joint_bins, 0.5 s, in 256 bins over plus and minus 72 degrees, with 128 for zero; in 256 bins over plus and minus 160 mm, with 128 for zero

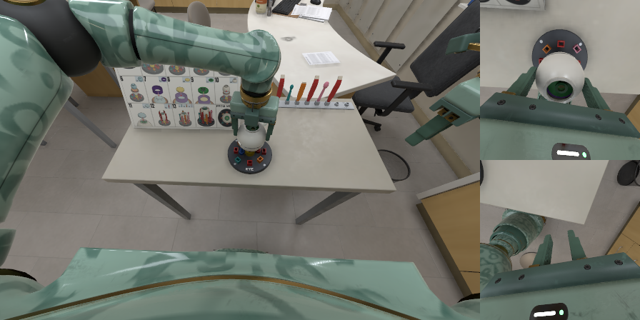R joints 98 78 -69 123 150 -135 71, 386 -364 222, 1 -1 -100, 42 -91 1, 30. L joints 110 7 -105 89 127 -91 97, 472 -20 114, 0 0 -100, -17 -99 0, 85. Torso joints 279. Base. Camera 159 2 478, 52 2 -86, 4 -100 0

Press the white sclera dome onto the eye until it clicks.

128 128 128 128 128 128 128 70 127 128 128 128 127 129 128 174 128 128 128 128
